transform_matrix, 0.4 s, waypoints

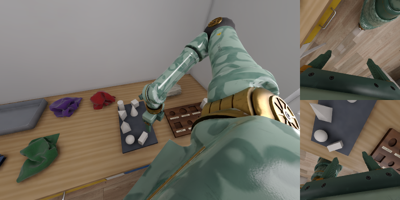R 291 -286 134, 0 0 -100, 11 -99 0, 74. L 296 379 194, -1 0 -100, -100 3 1, 110. Base. Head -49 46. Camera 117 -61 602, 46 -52 -72, -75 -66 0
right matrix: 0.994 0.106 -0.002 0.291 0.106 -0.994 0.004 -0.286 -0.001 -0.004 -1.000 0.134; gripper: 0.074
left matrix: -0.027 -1.000 -0.006 0.296 -1.000 0.027 0.003 0.379 -0.002 0.006 -1.000 0.194; gripper: 0.110
base: 0.000 0.000 0.000
head: -0.851 0.800

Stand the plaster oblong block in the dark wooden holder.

right matrix: 0.980 0.201 0.000 0.309 0.201 -0.980 0.012 -0.229 0.002 -0.012 -1.000 0.103; gripper: 0.077
left matrix: -0.027 -1.000 -0.006 0.296 -1.000 0.027 0.001 0.380 -0.001 0.006 -1.000 0.194
